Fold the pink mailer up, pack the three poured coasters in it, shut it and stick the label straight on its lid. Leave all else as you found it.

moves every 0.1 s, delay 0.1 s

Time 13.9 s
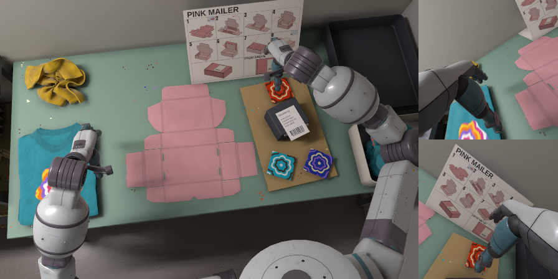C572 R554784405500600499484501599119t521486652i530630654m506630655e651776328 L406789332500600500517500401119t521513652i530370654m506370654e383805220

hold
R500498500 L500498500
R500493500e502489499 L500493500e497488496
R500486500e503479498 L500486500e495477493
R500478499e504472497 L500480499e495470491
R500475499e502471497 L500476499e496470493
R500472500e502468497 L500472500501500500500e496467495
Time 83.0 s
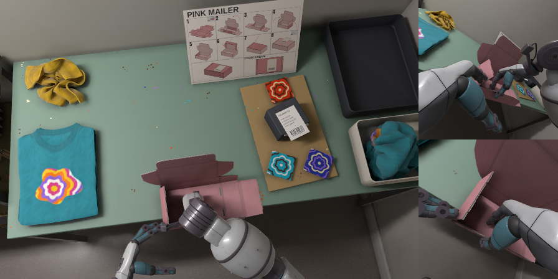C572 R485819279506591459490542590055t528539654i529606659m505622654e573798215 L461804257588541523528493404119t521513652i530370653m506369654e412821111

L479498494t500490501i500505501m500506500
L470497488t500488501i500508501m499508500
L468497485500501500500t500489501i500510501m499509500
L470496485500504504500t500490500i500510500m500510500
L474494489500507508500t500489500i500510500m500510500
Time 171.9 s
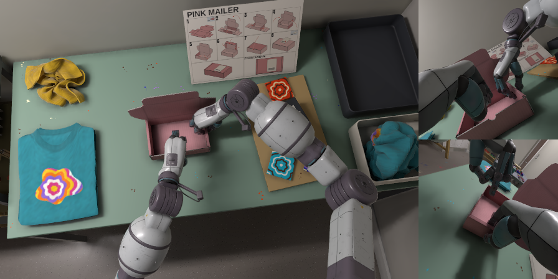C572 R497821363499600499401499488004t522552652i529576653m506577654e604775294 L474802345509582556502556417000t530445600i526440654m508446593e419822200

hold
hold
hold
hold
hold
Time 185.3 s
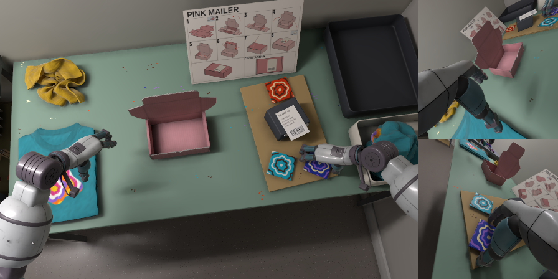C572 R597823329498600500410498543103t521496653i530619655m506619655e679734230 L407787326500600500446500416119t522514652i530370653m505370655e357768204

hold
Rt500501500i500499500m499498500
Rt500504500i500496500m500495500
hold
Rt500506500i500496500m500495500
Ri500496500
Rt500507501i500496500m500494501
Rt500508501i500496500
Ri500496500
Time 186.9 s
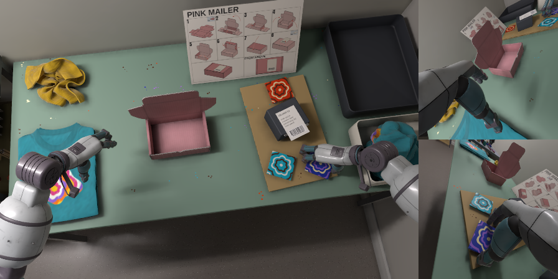C572 R597823329498600500410498543093t521499653i530606655m506618654e679734230 L407787326500600500446500416119t522514652i530370653m505370655e357768204

Rt501514501i500493500
hold
Rt501514501i500492500
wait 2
R500501500
R500500500
R499499500
hold
R500501500
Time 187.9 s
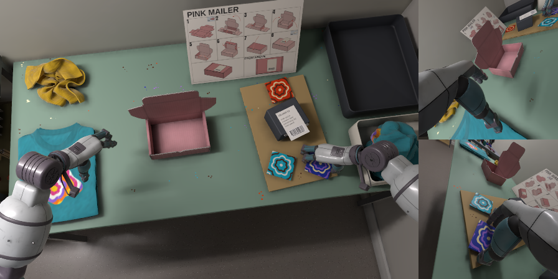C572 R598822329498600500410498543088t521502653i530607655m506613654e680734230 L407787326500600500446500416119t522514652i530370653m505370655e357768204

R500502500
R500503500
hold
Ri499490500m500498500
hold
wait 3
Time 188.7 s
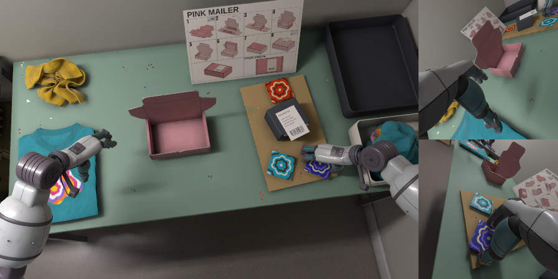C572 R597823329499600500410499543088t521502654i530607655m506612654e679734231 L407787326500600500446500416119t522514652i530370653m505370655e357768204

hold
Rt501509501i500493500m500499500
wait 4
Ri499494500
hold
hold
hold
R500502499
R500501499
R500499500
R500497500
R500494500
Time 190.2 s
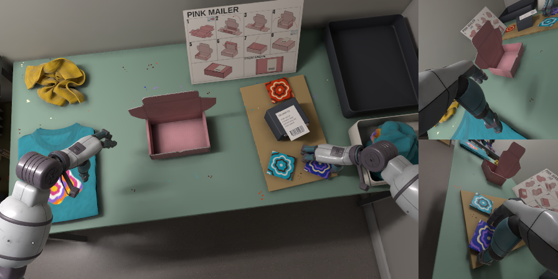C572 R597822329499600500410499543087t521502654i529608655m506612654e679734230 L407787326500600500446500416119t522514652i530370653m505370655e357768204

R500492500
R500490500
R500489500
R501492500
hold
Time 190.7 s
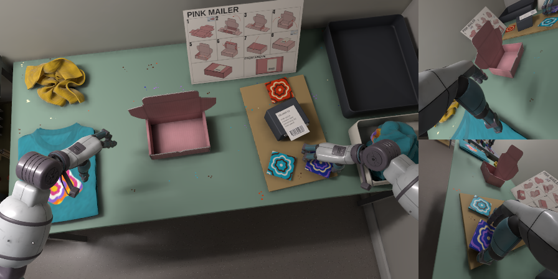C572 R597818329498600500410498543087t521503654i529608655m506612654e680732230 L407787326500600500446500416119t522514652i530370653m505370655e357768204

hold
hold
R499487500
R500473500
R500459500
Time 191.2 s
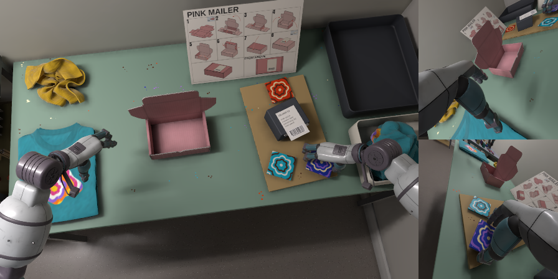C572 R597816329498600500410498543087t521503654i529608655m506612654e680730230 L407787326500600500446500416119t522514652i530370653m505370655e357768204

R498454500
R486457503500498500500e500493504
R472465505500496500500e495512513
R458481508500495500500e488531525
R450493510500495500500
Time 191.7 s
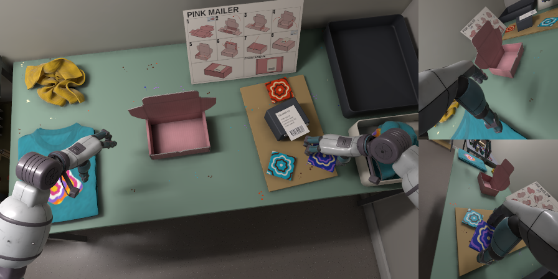C572 R592795330498600501409498540087t521503654i529608655m506612654e681726231 L407787326500600500446500416119t522514652i530370653m505370655e357768204

R446500510500494500500
R446500509500494500500
R446500509500494500500
R446499510500494500500
R446500510500493500500
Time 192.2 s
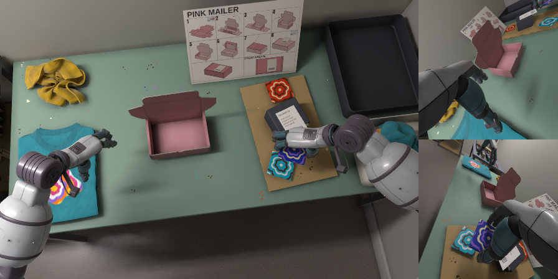C572 R566794335498600500405498531087t521503654i529608655m506612654e669748249 L407787326500600500446500416119t522514652i530370653m505370655e357768204

R447500510501494501500e465525538 L500500500
R447500509501494501500e464521537
R446499509501494500500e462519537
R446499509500494500500
R446499509500494500500
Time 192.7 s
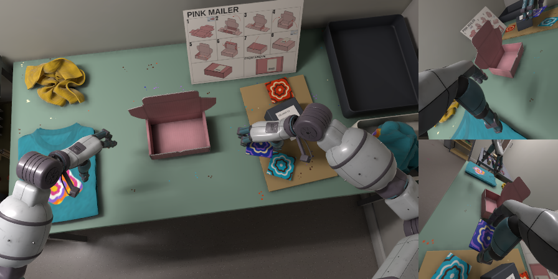C572 R538794340498600500402498520087t521503654i529608655m506612654e650761269 L407787326500600500446500416119t522514652i530370653m505370655e357768204

R447500509501494501500
R446500509501494501500
R447500508501494500500
R447499509501494500500
R447500509500494500500
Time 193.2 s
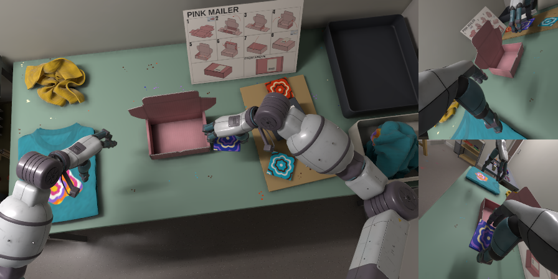C572 R510794345498600500400498509087t521503654i529608655m506612654e627768286 L407787326500600500446500416119t522514652i530370653m505370655e357768204

R446499509500494500500
R446500509501493500500
R447500510501494501500e452497522
R448503510501494501500
R453507511501495501500
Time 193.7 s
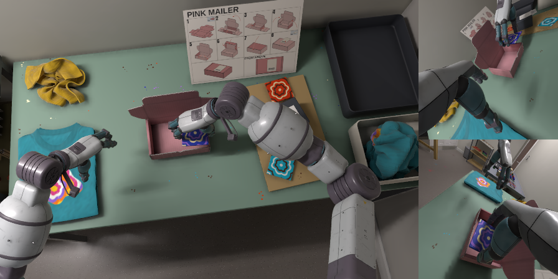C572 R483795350499600499400499497087t521503654i529608655m506612654e602769299 L407787326500600500446500416119t522514652i530370653m505370655e357768204

R469516512501496500500
R486521512
R498516508
R501506503
hold
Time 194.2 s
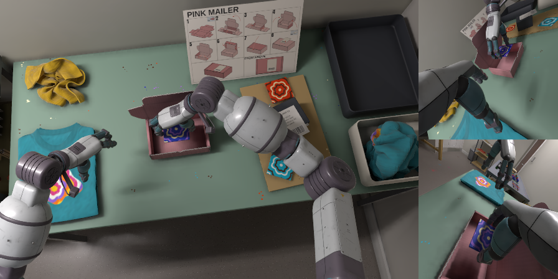C572 R469802356499600500400499492087t521503654i529608655m506612654e587770303 L407787326500600500446500416119t522514652i530370653m505370655e357768204

hold
hold
hold
hold
R501513501
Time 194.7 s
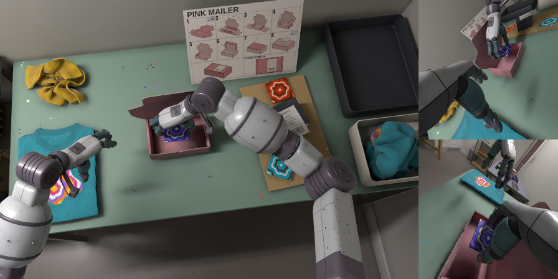C572 R469802356498600500400498492087t521503654i529608655m506612654e587770303 L407787326500600500446500416119t522514652i530370653m505370655e357768204

R501527501
R501539501499501500500
R501539502
R502535501
R501526501
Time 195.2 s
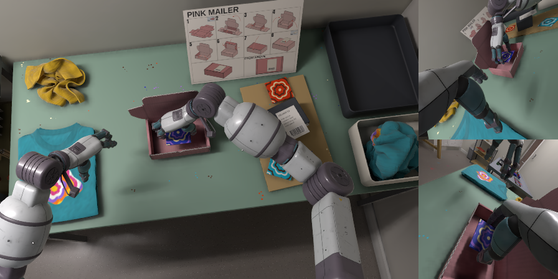C572 R469815356498600499400498493087t521503654i529608655m506612654e587776299 L407787326500600500446500416119t522514652i530370653m505370655e357768204

R500519500501500500500e500504497
R500515500
R500509500
hold
R500501500
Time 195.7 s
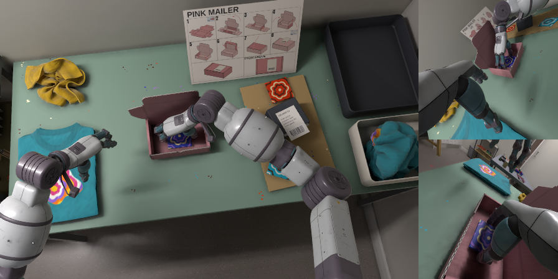C572 R470825357498600500400498493087t521503654i529608655m506612654e586779297 L407787326500600500446500416119t522514652i530370653m505370655e357768204

hold
Rt501506501i500495500
Rt500502500i500498500
Rt500499500i500501500
R500500500m500501500
Rt500499500i500501500m500502500
Rt500499500i500501500
Rt500497500i500503500m500504500
Rt500493500i500508500m500508500
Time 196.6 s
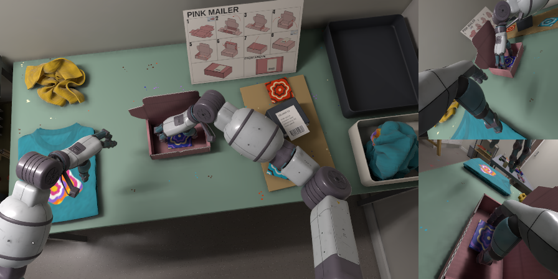C572 R470825357498600500400498493091t521500654i530610655m506613654e586779297 L407787326500600500446500416119t522514652i530370653m505370655e357768204

Ri500510500
hold
Rt500500499
Rt500501500
hold
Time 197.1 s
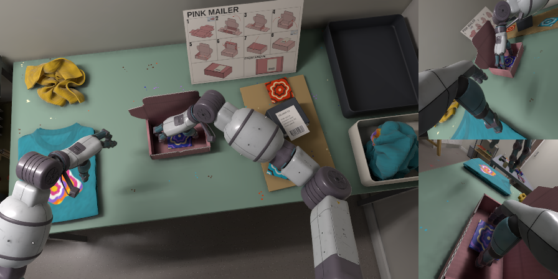C572 R469825357498600500400498493106t521494653i530621655m506621654e586779297 L407787326500600500446500416119t522514652i530370653m505370655e357768204

R501498500t500501500i500499500m500499500
R501486498t500502500
R501471496t500507501i500495501m500497500
R501455494t500499500i500501500m500499500
R504448493t500499500i500501500
R516450490500501500500t500498499m500501500
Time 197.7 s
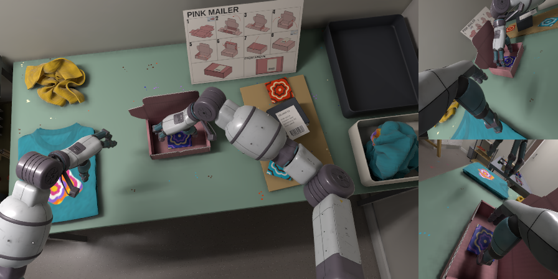C572 R470815355498600500400498493100t521498654i530618655m506619654e588776299 L407787326500600500446500416119t522514652i530370653m505370655e357768204

R530460488499503500500e532486500
R543476487499504500500e544492491
R552489486499505500500e550497483
R556500485499505500500e553501477
R556500486499505500500
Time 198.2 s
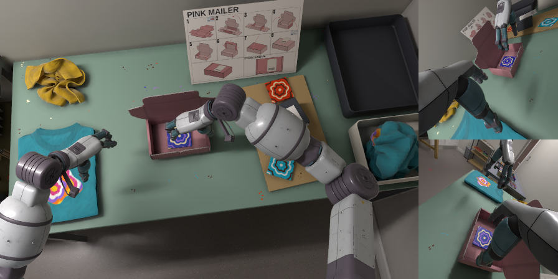C572 R486797349498600501400498498103t521496653i530620655m506620654e606770297 L407787326501600500446500416119t522514652i530370653m505370655e357768204

R556502486499505500500
R556501486499505500500
R556501486499505499500
R555501486499505499500
R555502486499505500500
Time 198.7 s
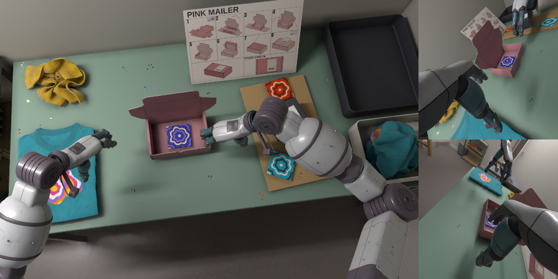C572 R515797341498600501400498507103t521496653i530620655m506620654e632769282 L407787326501600500446501416119t522514652i530370653m505370655e357768204

R556502486499505500500
R556501485500505500500e546478462
R555501485500505499500e544473462
R555501486499505499500
R554501486499505500500
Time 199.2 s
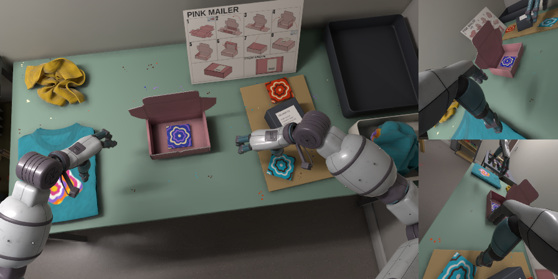C572 R543798334498600501401498517103t521496653i530620655m506620654e656759262 L407787326501600500446501416119t522514652i530370653m505370655e357768204

R547501488499504500500
R538501490499503500500
R521501495
R508500499
R500500500500500499500
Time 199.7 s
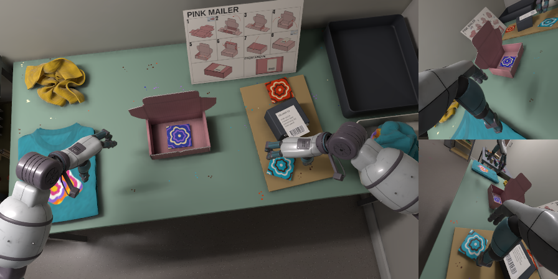C572 R565798328498600500403498523103t521496653i530620655m506620654e671747246 L407787326500600500446500416119t522514652i530370653m505370655e357768204

hold
hold
R500500500
hold
hold
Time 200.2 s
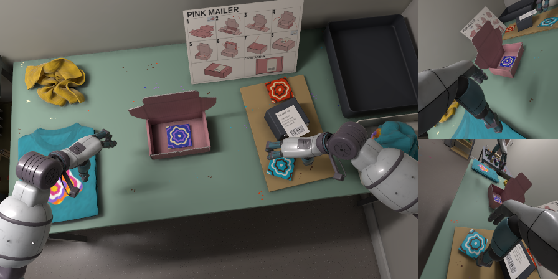C572 R565798328499600500403499523103t521496653i530620655m506620654e671747246 L407787326500600500446500416119t522514652i530370653m505370655e357768204

R498513499500503500500
R497526499500506500500
R497539498500506500500
R499543499
R499540499
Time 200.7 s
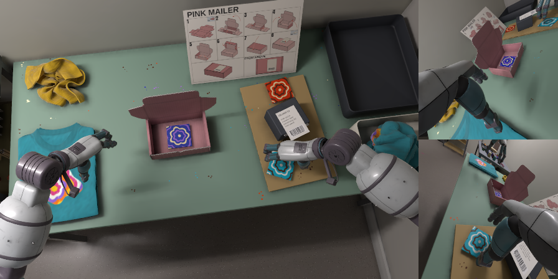C572 R564809327499600500404499529103t521496653i530620655m506620654e670750245 L407787326500600500446500416119t522514652i530370653m505370655e357768204

R500531500500501500500
R500523500e499505499
R500518500
R500510500501500500500
hold
